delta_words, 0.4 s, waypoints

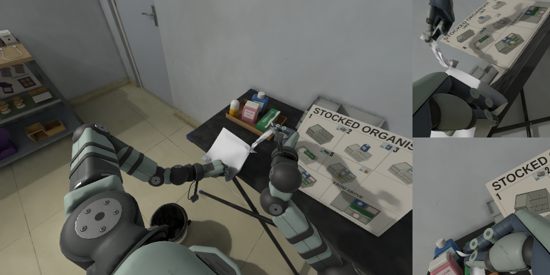R 232 369 375, -29 21 93, 96 -1 29, 0, tips 11 32 106, 20 37 104, 7 41 107, -8 36 47. L 82 577 315, 60 77 20, -74 64 -22, 0, tips 13 -35 106, 22 -41 105, 3 -41 106, -8 -36 47. Base. Head 35 48. Camera 1328, 0 75 67, 100 0 0

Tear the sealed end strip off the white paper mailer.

R right 13 up 25 away 11t503521493i497495498m497489494r500500500 L right 0 open 1t500484494i496508497m501508496r500501501 B500500500
